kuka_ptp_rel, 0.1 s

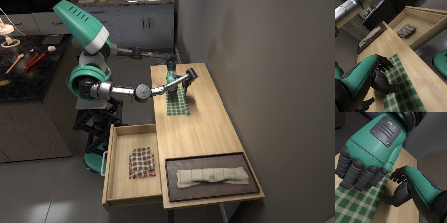R joints 79 9 -54 42 87 -81 -63, 616 -22 965, -1 0 -100, 4 100 0, 55, tips 15 12 124, 21 81 125, 4 82 125, -12 83 121, -28 84 109. L joints 69 22 -58 80 88 -79 -44, 507 -17 966, -2 1 -100, 5 100 0, 55, tips 15 -12 125, 21 -82 126, 4 -82 126, -13 -82 121, -27 -84 109. Torso joints 276. Base. Camera 354 -1139 1863, 9 71 -70, 99 -12 0

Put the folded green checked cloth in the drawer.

R: PTP_REL {A1 -0.42, A2 -0.08, A3 1.90, A4 1.19, A5 -1.82, A6 -0.80, A7 0.53}
R: GRIP(55.1)
L: PTP_REL {A1 -0.46, A2 -0.26, A3 1.40, A4 0.76, A5 -1.10, A6 -0.95, A7 0.36}
L: GRIP(55.1)
SET_torso({t1 -8.8})
